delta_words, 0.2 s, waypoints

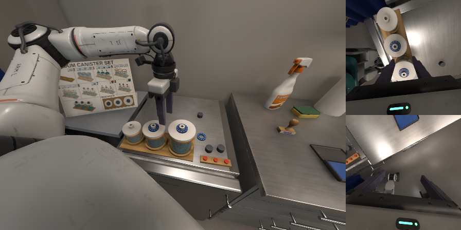R 442 234 -25, 0 100 0, 69 0 -72, 128. L -27 308 338, 0 100 0, 35 0 94, 61. Base. Head 40 42. Camera 479, 0 67 74, 100 0 0

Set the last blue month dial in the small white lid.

R right 0 tipaway 0 L right 54 up 4 away 8 ccw 3 B500500500 E499500
